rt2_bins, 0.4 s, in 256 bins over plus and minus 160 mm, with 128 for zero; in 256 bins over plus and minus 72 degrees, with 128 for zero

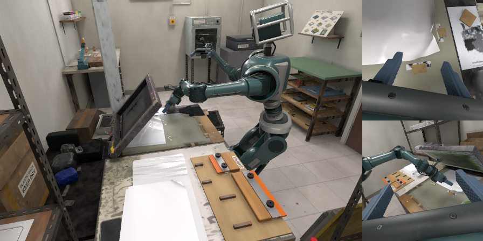R 467 -229 375, 7 100 -7, 100 -7 -5, 110. L 596 138 107, 62 10 -78, 18 -98 1, 68. Base. Camera 88 1324 701, 28 -84 -47, -95 -31 -2

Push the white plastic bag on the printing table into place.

0 128 128 128 128 128 128 0 138 126 122 129 126 114 97 128 128 128
